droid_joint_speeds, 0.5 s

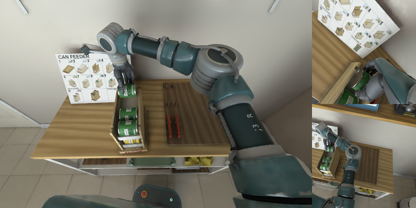R joints 96 -10 -90 65 88 -88 58, 495 226 1061, -45 -15 -88, 85 24 -47, 57, tips 15 9 124, 21 81 125, 4 80 125, -12 80 122, -27 76 109. Torso joints 735. Base. Head 9 52. Camera 129 13 1450, 61 10 -79, 16 -99 0

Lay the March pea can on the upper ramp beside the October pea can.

[-0.14, 0.02, -0.11, 0.06, -0.09, 0.13, 0.05, 0.56, 0.000, 0.000, 0.000, 0.000, 0.000, 0.000, 0.000, 0.000, 0.000, 0.000, 0.000, 0.000, 0.000, 0.000, 0.000, 0.001, 0.000, 0.000, 0.000, 0.00, 0.00]
